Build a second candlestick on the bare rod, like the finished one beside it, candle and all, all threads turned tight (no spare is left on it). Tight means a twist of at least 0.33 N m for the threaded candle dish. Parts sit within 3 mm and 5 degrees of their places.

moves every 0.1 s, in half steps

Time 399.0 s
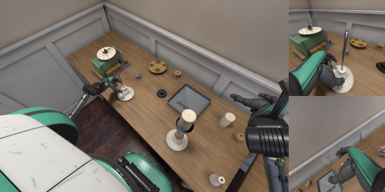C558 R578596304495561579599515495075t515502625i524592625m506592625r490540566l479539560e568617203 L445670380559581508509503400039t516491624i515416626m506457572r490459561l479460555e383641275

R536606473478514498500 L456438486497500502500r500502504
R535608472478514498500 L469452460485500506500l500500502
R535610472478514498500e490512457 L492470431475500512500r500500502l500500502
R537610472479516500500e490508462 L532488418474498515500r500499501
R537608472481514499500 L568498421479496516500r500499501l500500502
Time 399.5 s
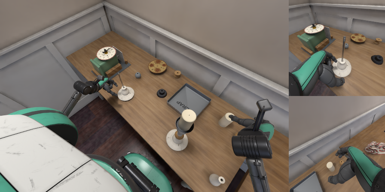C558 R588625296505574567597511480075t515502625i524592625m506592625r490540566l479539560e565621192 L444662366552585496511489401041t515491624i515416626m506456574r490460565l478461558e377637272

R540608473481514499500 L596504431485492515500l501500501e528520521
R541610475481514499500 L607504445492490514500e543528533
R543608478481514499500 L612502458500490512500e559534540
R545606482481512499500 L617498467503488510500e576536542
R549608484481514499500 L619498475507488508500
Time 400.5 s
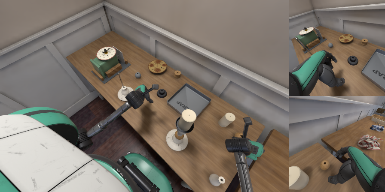C558 R612675287517590540591501458075t515501625i524592625m506592625r490540566l479539560e560628195 L496661353539591512533498406041t515491624i515416626m506456574r490460566l479461559e413649287

R512520500 L524496503504496500500
R503504501497502499500
L499500498
hold
L500500500
hold
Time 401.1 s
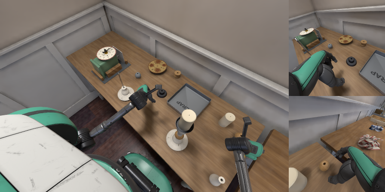C558 R612676287518591538590500457075t515501625i524592625m506592625r490540566l479539560e559629197 L498660353539591514534500406041t515491624i515416626m506456574r490460566l479461559e416650287

R505510509t500505500i500495500m500495500
R514528524
R520544537i500495500m500495500
R522552543t499500500i500499500m500499500
R519548538t500507500i500497500m500497500r500500499l500500499
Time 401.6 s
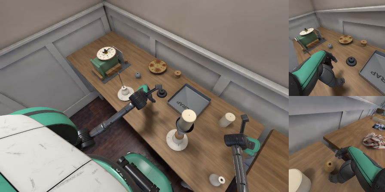C558 R616684294517591538590500457065t515506625i524586625m506587625r490540566l479539560e557630206 L498660353539591514534500406041t515491624i515416626m506456574r490460566l479461559e416650287

R513538527t500501500i500498500m500498500r499500500l500499500
R508524514t500504500i500497500m500497500l501500500
R503510505502500499500t500499500i499500500m501500500l500500501
Ri500501500
Ri500501500m500501500r501500500
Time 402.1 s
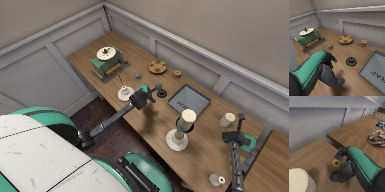C558 R618690298518591538590500457060t515509625i523584625m507584625r489540566l479539560e556631212 L498660353539591514534499406041t515491624i515416626m506456574r490460566l479461559e416650287

hold
Rt500504500i500495500m500495500
R497498499m500495500
R496496497t500504500i500495500m500495500
Rt500504500i500495500m500495500
R499496498t500504500i500495500m500495500
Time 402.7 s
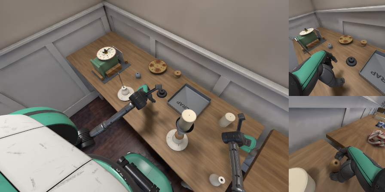C558 R618690297518591538590500457050t515513625i524578625m506579625r491540566l479539560e556631211 L498660353539591514534499406041t515491624i515416626m506456574r490460566l479461559e416650287

Rt500504500i500495500m500495500
Rt500504500i500495500m500495500
Rt500504500i500495500m500495500
Rt500499500i500500499m500495500
Rt500506499i500497499m500498499l500500499
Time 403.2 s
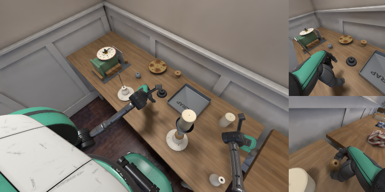C558 R618689297518591538590500457042t515515625i524573625m506572626r491540566l479539560e556631211 L498660353539591514534499406041t515491624i515416626m506456574r490460566l479461559e416650287

Rt501519496i499492498m500493497r500500497l500500498
Rt502531492i499486497m499488495l501500497
Rt503532491i498484497m499486495r500500497
Ri498483496m499485495r500500497l501501497
hold
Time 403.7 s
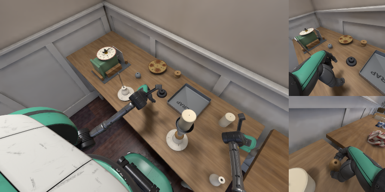C558 R618689297518591538590500457038t515519624i524573625m506571625r491540563l479539557e556631211 L498660353539591514534499406041t515491624i515416626m506456574r490460566l479461559e416650287

Rm500485495r499500497l500500498
Ri498483496r499500497l500500498
R500486500 L504488495500504500500
R500462500t502531491r500501497l500501498 L512468489499514498500
R496438500497494499500e520484482 L523444480498524497500e505494522
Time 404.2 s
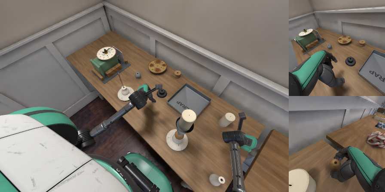C558 R617686297518591538590500457038t515519624i524572625m506571625r490540558l479540553e556631210 L499658352540591512530499405041t515491624i515416626m506456574r490460566l479461559e416650288

R490424499498486501500 L532426475497532495500e513492532
R478414498500474500500r500501499l500501499 L536416471498538497500
R464404497500462500500 L538412470501540497500
R450398496500456500500 L538416470503538501500
R443396495501454502500r500501499l500501499 L536424473504536503500
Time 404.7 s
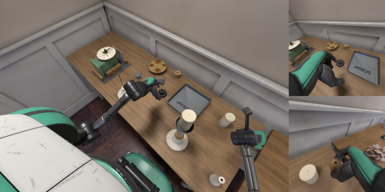C558 R610664297508591541598500481038t515519624i524572625m506571625r490541557l478541552e563625198 L508637344544590498499499400041t515491624i515416626m506456574r490460566l479461559e423647297

R436400496501456502500e526462451 L528440480502528503500
R431402499498458501500e524460461 L520458487501520502500
R428404501498462501500e522464474 L511476491501512502500
R428404501501464502500 L504488495
R429404503501466502500 L499496498500502500500
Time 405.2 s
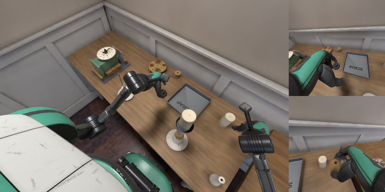C558 R592639297494591541599500516038t515519624i524572625m506571625r490542556l478542551e568616190 L513628341541591493483500401041t515491624i515416626m506456574r490460566l479461559e430644303

R429404508501468502500
R430402509500468500500
R429402512498470501500
R432400513499472503500
R434400516501474502500
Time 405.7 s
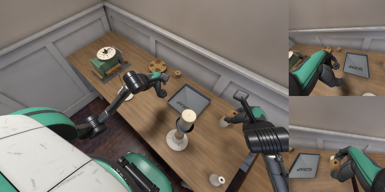C558 R573614299483591538591500541038t515519624i524572625m506571625r490542556l478542551e572611196 L513627341541591493482500402041t515491624i515416626m506456574r490460566l479461559e430644303

R437404514501476502500e513470557
R444410515500480500500
R456426511500484500500
R466448509500488500500
R481468506501492502500
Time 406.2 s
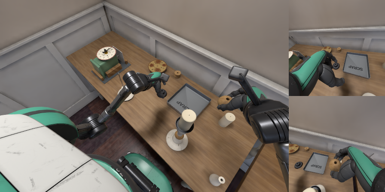C558 R560594302477591534583500556038t515519624i524572625m506571625r490542556l478542551e574604209 L513627341541591493483500402041t515491624i515416626m506456574r490460566l479461559e430644303

hold
R500496500
hold
hold
Rt503531491i497482495r499501500 B500502501
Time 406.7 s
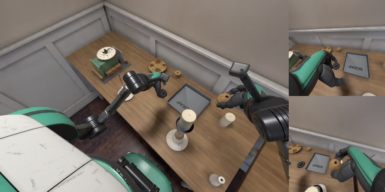C558 R559592302476591534582501557038t515519624i524572625m506571625r490542556l478542551e574604210 L513627341541591493483500402041t515491624i515416626m506456574r490460566l479461559e430644303

B499508503
B497517506
B495526509
R489498504499500498500 B493534512
B492541514
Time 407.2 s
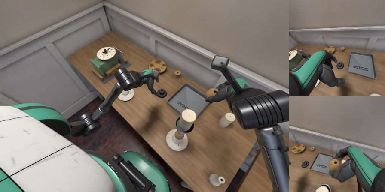C558 R549593309475591534581501559038t515519624i523572625m506571625r489543556l478542551e566604218 L502627347541591494485500401041t515491624i515416626m506456574r490460566l479461559e420644307

B491547516
R498498501 B490551518
B490554519
B490555520
B489555520
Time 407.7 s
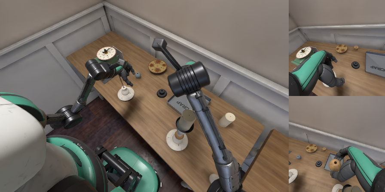C558 R520592328473591532577500564038t515519624i523572625m506571625r489543556l478542551e543604237 L471627362542591496491500400041t515491624i515416626m506456574r490460566l479461559e391644317

B489553519
B490550517
B492545516
B493539514
L504500500 B494532511
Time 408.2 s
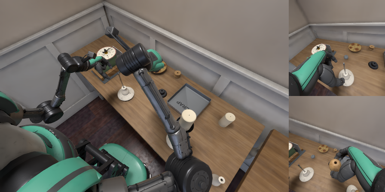C558 R492592343471591530573500569038t515519624i523572625m506571625r489543556l478542551e521604254 L440627374542591499497500400041t515491624i515416626m506456574r490460566l479461559e364644324

B496524508
B497515506
hold
hold
hold
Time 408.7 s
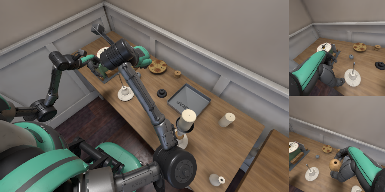C558 R484592347471591530572500570038t515519624i523572625m506571625r489543556l478542551e514604259 L432627377542591499499500400041t515491624i515416626m506456574r490460566l479461559e356644326

hold
hold
hold
hold
Rt502531491
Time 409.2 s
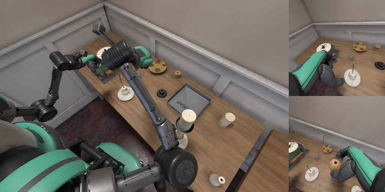C558 R484592347471591530572500570038t515519624i523572625m506571625r489543556l478542551e514604259 L432627377542591499499500400041t515491624i515416626m506456574r490460566l479461559e357644326

hold
hold
R497502504500498500500
R489514517500486500500
R480528534500472500500
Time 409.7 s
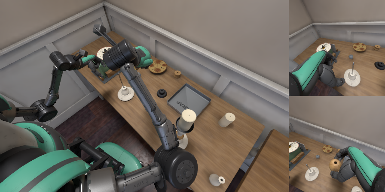C558 R483593348469591529569500572038t515519624i523572625m506571625r489543556l478542551e514604259 L432627377542591499499500400041t515491624i515416626m506456574r490460566l479461559e357644326

R473544550500458500500
R470552562501450502500
R467556569501444502500
R465558570503444501500
R463558569503444501500
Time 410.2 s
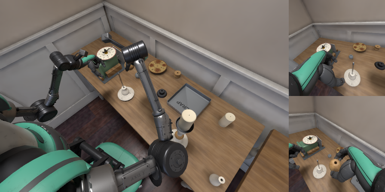C558 R476606363460591513532501595038t515519624i523572625m506571625r489543556l478542551e509610265 L432627377542591500499500400041t515491624i515416626m506456574r490460566l479461559e357644326

R461558570503444501500
R458558569503444501500
R456556565502446499500
R453554560502448499500
R456546552503454501500
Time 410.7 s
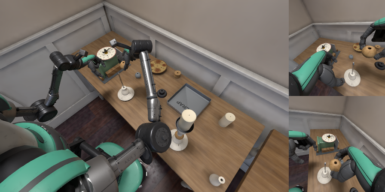C558 R465621379458591492484501599038t515519624i523572625m506571625r489543556l478542551e498610282 L432627377542591500499500400041t515491624i515416626m506456574r490460566l479461559e357644326

R464536538503466501500
R475524525502478499500
R486512512500488500500
hold
hold
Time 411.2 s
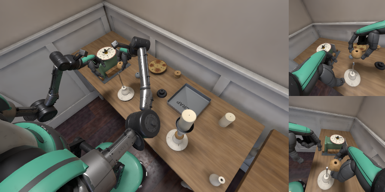C558 R459627385460590485465500594038t515519624i523572625m506571625r489543556l478542551e491607290 L432627377542591499499500400041t515491624i515416626m506456574r490460566l479461559e357644326

hold
hold
R484500488501500506500
R471502477501500511500m501486496
R470508475501500511500
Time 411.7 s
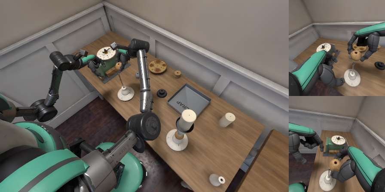C558 R456627383457589486466498594038t514519624i523572625m506571625r489543556l478542551e491610288 L432627377542591499499500400041t515491624i515416626m506456574r490460566l479461559e357644326

R479510482499500507500
R488508491498500505500
R496502497t501523495i499485496m500489496
Rt501521496i499486497m500490497
hold
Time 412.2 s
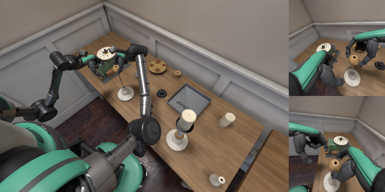C558 R453629381453587485466497594038t513518624i524572625m507571625r489543556l478542551e491613286 L432627377542591499499500400041t515491624i515416626m506456574r490460566l479461559e357644326

Rt503523495
R500500500
R498504501
R499506503
R500506500
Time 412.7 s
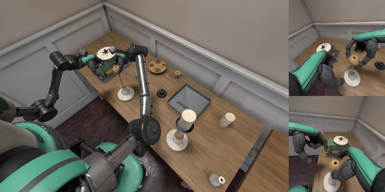C558 R453629381453587485466497594038t513518624i524571625m507571625r489543556l478542551e491613286 L432627377542591499499500400041t515491624i515416626m506456574r490460566l479461559e357644326

R500504500
R499504498t504523495m499491497
R500504500
R500504500
R500506500
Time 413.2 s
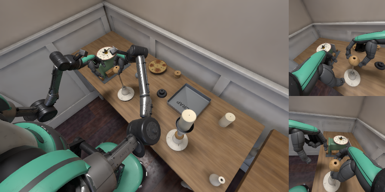C558 R454631381453587485466497594038t515518624i524571625m506571625r489543556l478542551e491614286 L432627377542591499499500400041t515491624i515416626m506456574r490460566l479461559e357644326

R499508498t504524495m500491497
R499508498
R500508500t504526494i498486496m500490497
Rt503526494
Rt502527494i498485496
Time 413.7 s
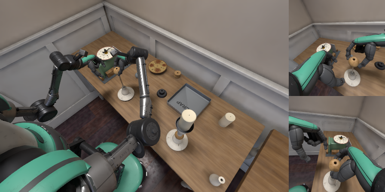C558 R454633381453587485466497594038t516518625i524571625m506571625r489543556l478542551e491615285 L432627377542591499499500400041t515491624i515416626m506456574r490460566l479461559e357644326

Rt502527493m500490497
Rt503528493m500489497
Ri497484496
Rt503529492
R500504500500500504500t503530492i498483495m500488496
